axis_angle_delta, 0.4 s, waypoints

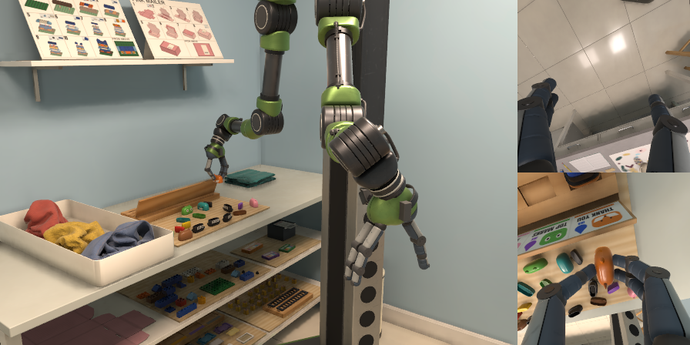R 215 -593 132, -3 -1 -100, -93 -37 3, 19, tips 0 -17 144, 12 19 146, -12 19 146. L 254 740 270, 0 0 -100, -100 0 0, 126, tips 0 75 145, 12 -74 147, -12 -74 147. Base. Camera 732 1392 632, -33 -92 -23, -94 34 -1

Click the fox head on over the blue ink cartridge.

right position: 3.8 -6.5 1.0; rotation: 0.00 0.02 -1.00 44.9; gripper: 0.4; thumb: 0.0 2.6 -1.4; index: 0.0 -2.4 -1.1; middle: 0.0 -2.4 -1.0
left position: 0.0 0.0 0.0
base: 0.0 0.0 0.0
